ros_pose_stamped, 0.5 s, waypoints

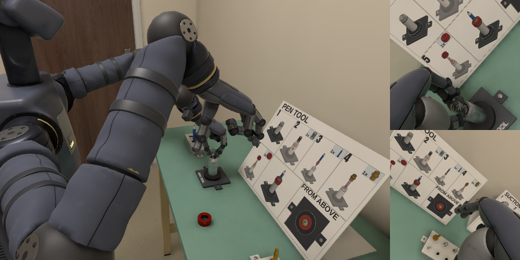R 451 -345 323, 0 0 -100, 100 0 0, 96, tips 15 -12 123, 23 106 124, 6 106 125, -10 40 66, -22 39 60. L 558 -23 105, 0 0 -100, -95 31 0, 10, tips 15 -34 124, 24 -61 125, 6 -56 124, -11 -43 56, -22 -42 51. Base. Camera 252 -759 564, 28 86 -43, 95 -31 1
right_pose: {position: {x: 0.4506, y: -0.3448, z: 0.3231}, orientation: {x: -0.706, y: -0.708, z: 0.000, w: 0.001}}
right_gripper: {position: 0.0960}
right_thumb: {thumb_x: 0.0151, thumb_y: -0.0123, thumb_z: 0.1230}
right_index: {index_x: 0.0232, index_y: 0.1056, index_z: 0.1243}
right_middle: {middle_x: 0.0061, middle_y: 0.1063, middle_z: 0.1253}
right_ring: {ring_x: -0.0100, ring_y: 0.0399, ring_z: 0.0665}
right_little: {little_x: -0.0215, little_y: 0.0387, little_z: 0.0602}
left_pose: {position: {x: 0.5582, y: -0.0234, z: 0.1048}, orientation: {x: -0.588, y: 0.809, z: 0.002, w: 0.002}}
left_gripper: {position: 0.0100}
left_thumb: {thumb_x: 0.0147, thumb_y: -0.0336, thumb_z: 0.1241}
left_index: {index_x: 0.0238, index_y: -0.0607, index_z: 0.1254}
left_middle: {middle_x: 0.0057, middle_y: -0.0564, middle_z: 0.1245}
left_ring: {ring_x: -0.0106, ring_y: -0.0428, ring_z: 0.0561}
left_little: {little_x: -0.0220, little_y: -0.0421, little_z: 0.0510}
base: {forward: 0.0000, left: 0.0000, turn_left: 0.000}

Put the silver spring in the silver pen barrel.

right_pose: {position: {x: 0.4507, y: -0.3450, z: 0.3236}, orientation: {x: -0.707, y: -0.707, z: -0.002, w: -0.002}}
right_thumb: {thumb_x: 0.0149, thumb_y: -0.0119, thumb_z: 0.1231}
right_index: {index_x: 0.0231, index_y: 0.1057, index_z: 0.1242}
right_middle: {middle_x: 0.0060, middle_y: 0.1063, middle_z: 0.1253}
right_ring: {ring_x: -0.0100, ring_y: 0.0399, ring_z: 0.0664}
right_little: {little_x: -0.0213, little_y: 0.0387, little_z: 0.0602}
left_pose: {position: {x: 0.5582, y: -0.0234, z: 0.0988}, orientation: {x: -0.588, y: 0.809, z: -0.002, w: 0.005}}
left_gripper: {position: 0.0000}
left_thumb: {thumb_x: 0.0156, thumb_y: -0.0402, thumb_z: 0.1225}
left_index: {index_x: 0.0228, index_y: -0.0557, index_z: 0.1240}
left_middle: {middle_x: 0.0058, middle_y: -0.0547, middle_z: 0.1240}
left_ring: {ring_x: -0.0108, ring_y: -0.0430, ring_z: 0.0559}
left_little: {little_x: -0.0215, little_y: -0.0422, little_z: 0.0509}
